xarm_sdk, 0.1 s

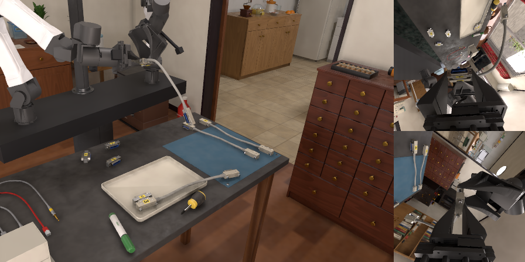R 292 -10 297, 39 91 -13, -37 29 88, 16. L 302 35 294, 23 -78 -59, 91 -4 41, 54. Camera 1087 -762 617, -51 73 -46, 79 60 8
right.set_servo_cartesian([292.2, -10.2, 297.3, 98.3, 26.9, 160.5])
right.set_gripper_position(182)
left.set_servo_cartesian([302.3, 35.3, 293.6, 144.8, 44.2, 61.2])
left.set_gripper_position(611)

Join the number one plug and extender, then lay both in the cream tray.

right.set_servo_cartesian([292.3, -10.2, 297.3, 98.3, 26.9, 160.4])
right.set_gripper_position(68)
left.set_servo_cartesian([302.3, 35.4, 293.6, 144.8, 44.2, 61.2])
left.set_gripper_position(498)
